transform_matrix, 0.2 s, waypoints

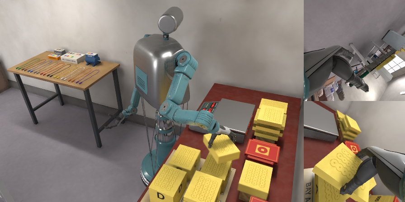R -27 -652 1031, 2 0 -100, 98 -21 2, 96, tips 14 -15 121, 21 110 121, 5 111 123. L -379 236 740, -92 2 39, 39 1 92, 96, tips 15 12 123, 21 -106 124, 4 -106 125. Base. Camera -730 -1373 1933, 35 76 -54, 89 -46 -7
right matrix: 0.211 0.977 0.021 -0.027 0.977 -0.211 -0.004 -0.652 0.001 0.021 -1.000 1.031; gripper: 0.096; thumb: 0.014 -0.015 0.121; index: 0.021 0.110 0.121; middle: 0.005 0.111 0.123
left matrix: -0.011 0.392 -0.920 -0.379 -1.000 0.014 0.019 0.236 0.021 0.920 0.391 0.740; gripper: 0.096; thumb: 0.015 0.012 0.123; index: 0.021 -0.106 0.124; middle: 0.004 -0.106 0.125
base: 0.000 0.000 0.000

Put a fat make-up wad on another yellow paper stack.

right matrix: 0.202 0.979 0.018 -0.028 0.979 -0.202 -0.002 -0.651 0.002 0.019 -1.000 1.033; thumb: 0.014 -0.007 0.122; index: 0.021 0.101 0.124; middle: 0.004 0.105 0.124
left matrix: -0.009 0.388 -0.922 -0.379 -1.000 0.017 0.017 0.236 0.022 0.921 0.388 0.740
base: 0.075 0.045 -0.043
